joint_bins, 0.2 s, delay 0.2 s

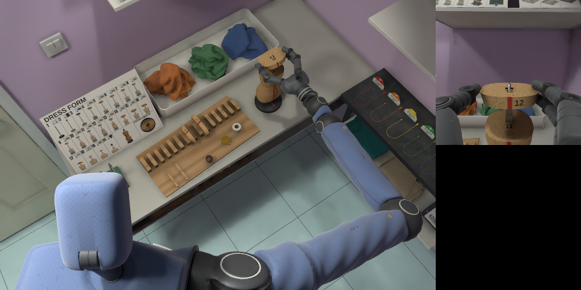R joints 48 51 -71 84 11 16 159, 1003 -246 317, 74 67 -1, 67 -74 -5, 103, tips 0 -66 177, 15 56 179, -15 62 178. Torso joints 913. Base. Camera -58 -271 1668, 44 12 -89, 16 -99 -5

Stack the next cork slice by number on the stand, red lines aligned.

126 126 128 125 129 131 127 148 128 128 128 128 128 128 128 128 128 128 128 128 128
